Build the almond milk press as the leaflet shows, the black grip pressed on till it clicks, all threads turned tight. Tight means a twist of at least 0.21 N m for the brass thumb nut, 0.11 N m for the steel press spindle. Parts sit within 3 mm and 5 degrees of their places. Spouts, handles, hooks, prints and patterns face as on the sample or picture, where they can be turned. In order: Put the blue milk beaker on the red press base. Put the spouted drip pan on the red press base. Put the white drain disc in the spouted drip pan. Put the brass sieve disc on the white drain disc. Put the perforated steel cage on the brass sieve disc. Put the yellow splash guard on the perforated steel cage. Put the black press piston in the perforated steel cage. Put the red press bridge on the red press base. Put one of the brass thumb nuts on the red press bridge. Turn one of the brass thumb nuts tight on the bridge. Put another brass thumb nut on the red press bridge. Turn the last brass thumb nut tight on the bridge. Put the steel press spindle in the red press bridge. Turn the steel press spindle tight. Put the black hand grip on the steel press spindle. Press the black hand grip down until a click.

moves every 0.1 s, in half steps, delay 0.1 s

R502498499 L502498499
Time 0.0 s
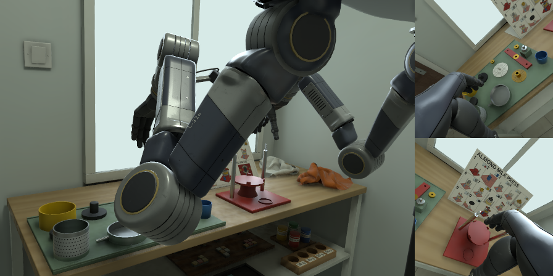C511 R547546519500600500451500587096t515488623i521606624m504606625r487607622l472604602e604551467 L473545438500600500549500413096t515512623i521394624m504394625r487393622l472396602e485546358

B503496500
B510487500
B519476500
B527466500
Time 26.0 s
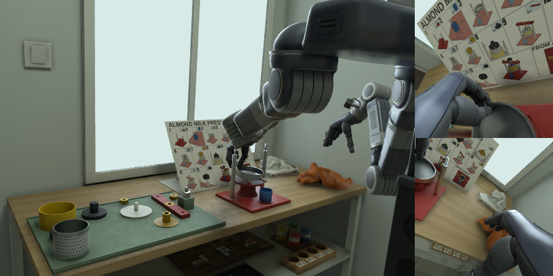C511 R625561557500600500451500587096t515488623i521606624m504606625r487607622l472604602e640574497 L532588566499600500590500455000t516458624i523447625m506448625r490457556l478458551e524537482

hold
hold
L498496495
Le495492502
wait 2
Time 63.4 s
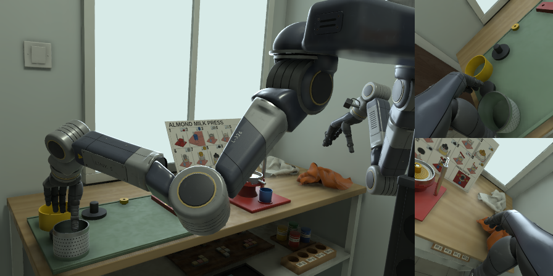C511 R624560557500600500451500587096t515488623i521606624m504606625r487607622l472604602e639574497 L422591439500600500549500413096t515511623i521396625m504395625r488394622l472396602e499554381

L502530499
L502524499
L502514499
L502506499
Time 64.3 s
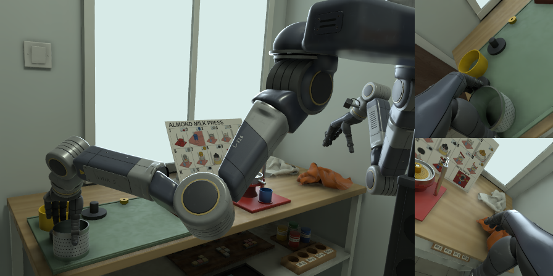C511 R624560557500600500451500587096t515488623i521606624m504606625r487607622l472604602e639574497 L422598439500600500549500413096t515511623i521398625m504396625r488395622l472396603e501556382

Lt500494501i500503500m500505500r500504500l500504502
Lt500494501i500495499m500505500r500504500l501504502
Lm500505500r500505500
Lt500496500m500505500l500498499
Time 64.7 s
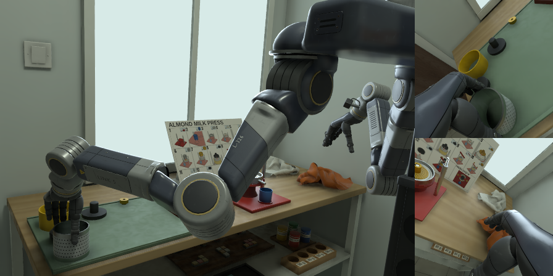C511 R624560557500600500451500587096t515488623i521606624m504606625r487607622l472604602e639574497 L422598439500600500549500413087t515504625i521400626m504403625r488402622l472401605e501556382

Lm500505500r500505500l500502501
Lt500497500m500505500r500505500
Lt500502500m500505500r500505500
Lm500505500r500505500l500504502
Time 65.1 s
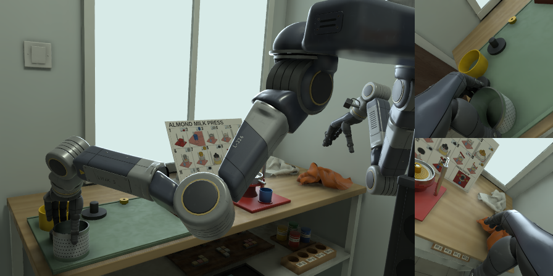C511 R624560557500600500451500587096t515488623i521606624m504606625r487607622l472604602e639574497 L422598439500600500549500413084t515503625i521398626m504410625r488408622l472403606e501556382

Lt500501500m499500500r499500500
Lt500491501i500502501m500501500
Lt500482501i500506502m500503500r500498500
Lt501477500i500509502m500506499
Lt500481500i500508502m500509499
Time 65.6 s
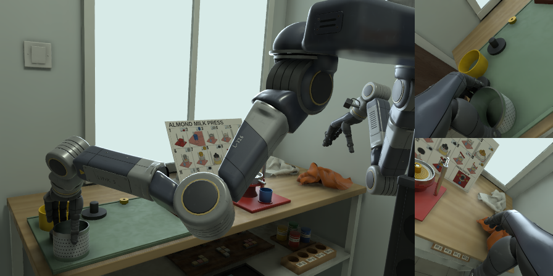C511 R624560557500600500451500587096t515488623i521606624m504606625r487607622l472604602e639574497 L422598439500600500549500413078t515498625i521401626m504408626r487408622l472406608e501556382

Lm500510499
L508492503t500481500
L517484508
L530478518
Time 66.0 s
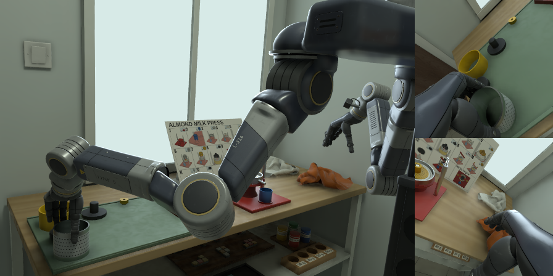C511 R624560557500600500451500587096t515488623i521606624m504606625r487607622l472604602e639574497 L422598440500600500549500413077t515498625i521403627m503409625r488408622l472406608e501556382

L547472528e516508491
L564470537e523512492
L577470547e533528510
L585472555e540548537
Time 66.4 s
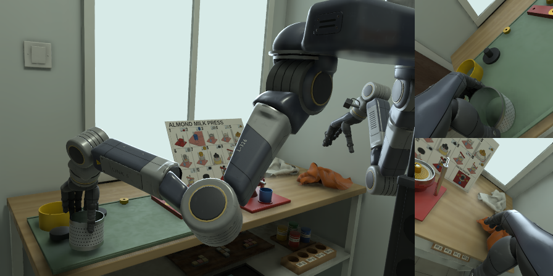C511 R624560557500600500451500587096t515488623i521606624m504606625r487607622l472604602e639574497 L434592447500600500549500413077t515498625i521403627m503409625r488408622l472406608e507561382

L588474556500502500500e546558556
L588476556e547554567
L587474554e543540558
L587474554e532526538
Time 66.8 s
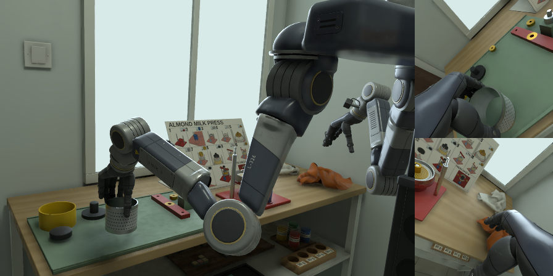C511 R624561557500600500451500587096t515488623i521606624m504606625r487607622l472604602e639574497 L452587459499600500549500413077t515498625i521403627m503409625r488408622l472406608e517572394

L587474554e520516526
L586476556e512512523
L587476558e503508523
L585476559e494504522
